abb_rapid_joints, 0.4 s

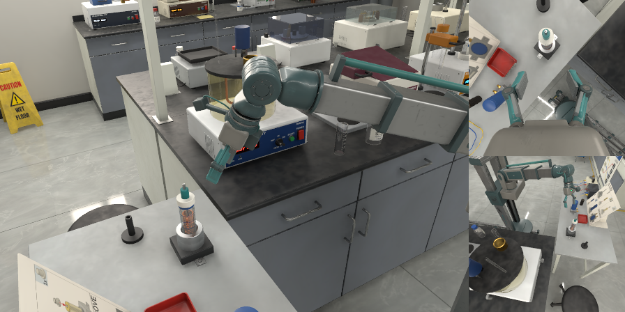R joints 25 106 130 116 -9 -83 -158, 728 -360 273, 27 -30 -91, -74 -67 0, 72. Torso joints 651. Base. Camera 1007 270 713, -38 -77 -51, -88 47 -4
MoveAbsJ [25.2,105.5,130.3,116.3,-9.1,-83.1,-158.0], vmax, fine, tool0;
g_MoveTo 71.9;
Set_torso [651.3];
Set_base [0.0,0.0,0.0];

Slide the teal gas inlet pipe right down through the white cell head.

Stop;
